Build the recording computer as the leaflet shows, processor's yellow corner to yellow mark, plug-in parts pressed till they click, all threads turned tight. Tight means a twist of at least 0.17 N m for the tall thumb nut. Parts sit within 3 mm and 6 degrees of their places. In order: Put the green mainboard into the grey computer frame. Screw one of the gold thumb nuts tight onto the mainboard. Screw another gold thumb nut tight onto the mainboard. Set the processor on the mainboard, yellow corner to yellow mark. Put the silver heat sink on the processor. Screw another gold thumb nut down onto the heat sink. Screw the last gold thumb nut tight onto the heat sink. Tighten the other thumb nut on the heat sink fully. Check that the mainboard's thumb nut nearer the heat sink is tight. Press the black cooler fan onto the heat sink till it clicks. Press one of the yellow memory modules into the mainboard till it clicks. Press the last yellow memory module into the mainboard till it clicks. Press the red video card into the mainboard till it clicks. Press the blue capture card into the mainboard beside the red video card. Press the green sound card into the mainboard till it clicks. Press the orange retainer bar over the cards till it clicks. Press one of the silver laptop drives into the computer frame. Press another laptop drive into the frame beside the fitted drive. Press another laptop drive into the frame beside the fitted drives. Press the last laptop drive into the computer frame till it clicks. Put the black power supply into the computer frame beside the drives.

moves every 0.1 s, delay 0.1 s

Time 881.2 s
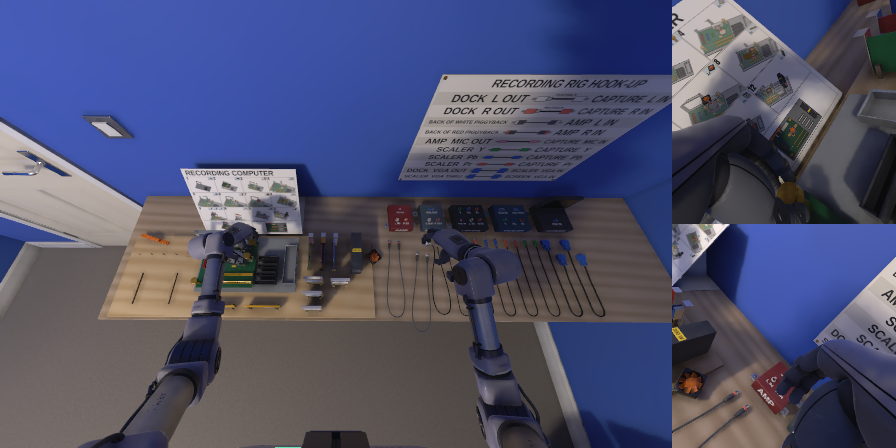C565 R575675307496600501468498595056t515512624i524583625m505583625r489540566l473538559e587646205 L413713329500600500453500412018t521470624i522435626m505439625r488458556l472460551e420645233 E500566

R460534512502489507500 L501485499500501500500t499501500m500499500
R460535512503489508500 L501473498t499505500i500495500m500496500r500500501l500500501
R459535513503488508500 L500461496499499500500t497507500i501494500m500492500r500501505l500501504
R460536511503489507500 L500456491499497500500t497505500i500496500m500493500r500502506
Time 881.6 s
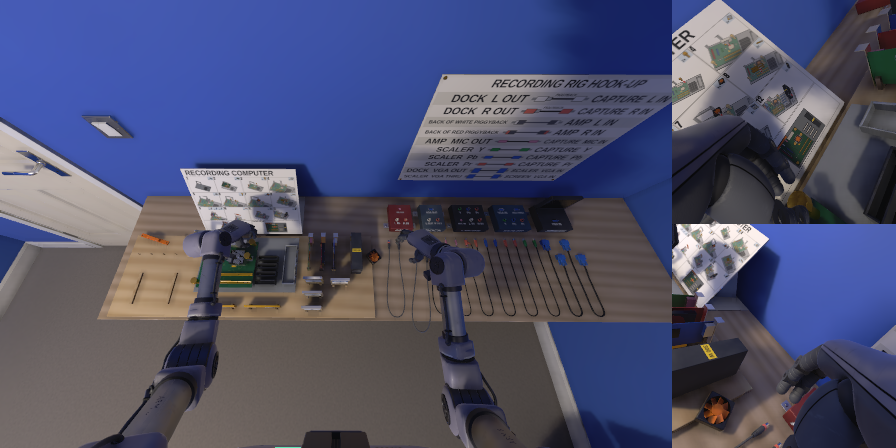C565 R558689312485599503454490588059t515510624i524584625m505584625r489540566l473538560e571651210 L414704328500600500452500412025t519473624i522432625m505435625r488458557l472460551e419645231 E500566

R462536511503490507500 L499454487500496500500t497502500i500499500r500502506l500501504
R470537508502492506500 L500456480500495500500r500501505l500501504
R479539507502494504500 L500456474500493500500l500501504
R489535503501497502500 L500457470499491499500t499500500r500500502l500501503
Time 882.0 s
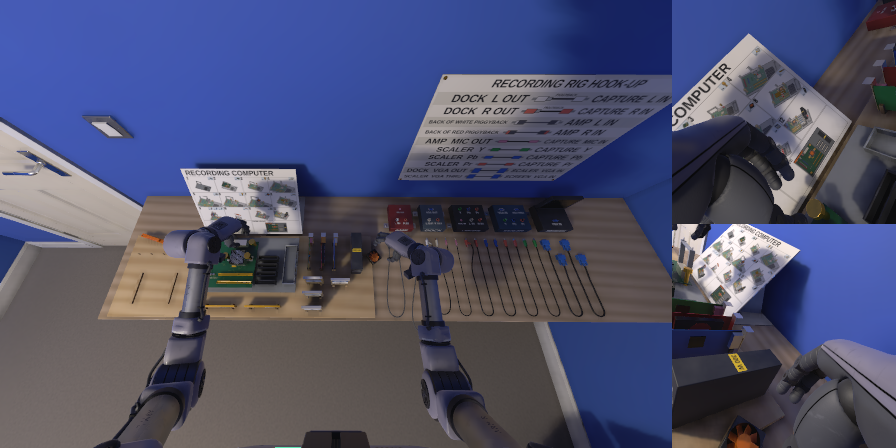C565 R543705316475597503443483580059t515510624i524584625m505584625r489540566l473538560e561652217 L414685322499600501458500409032t516477624i523429625m505430625r489460564l473461557e413646222 E500566

R495527501 L499457467499491499500r500500501
R500515500 L499465470499492500500
R501506500 L500474474499493500500
L500488483500495499500
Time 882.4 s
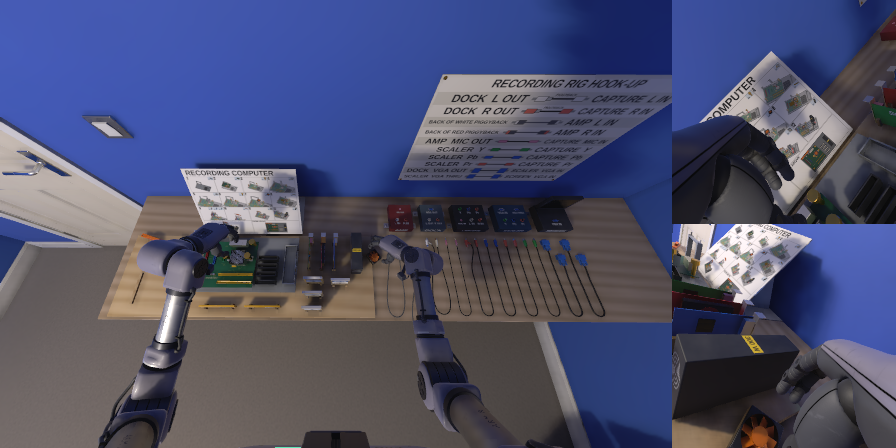C565 R541715317474597503442482579059t515510624i524584625m505584625r489540566l473538560e559651221 L414669309499600500470500405032t515477624i523429625m505430625r489460566l473462559e403642209 E500566

L500501492
L500507497
hold
hold
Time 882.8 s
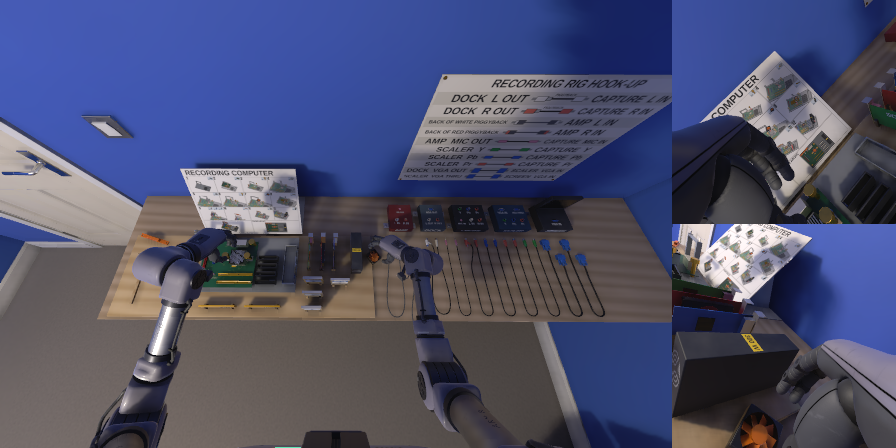C565 R541714317474597503442482579059t515510624i524584625m505584625r489540566l473538560e559651221 L414669305500600500473500404032t515477624i523429625m505430625r489460566l473462559e400641204 E500566

hold
R500501500
R498507500
R497514500
R496518500
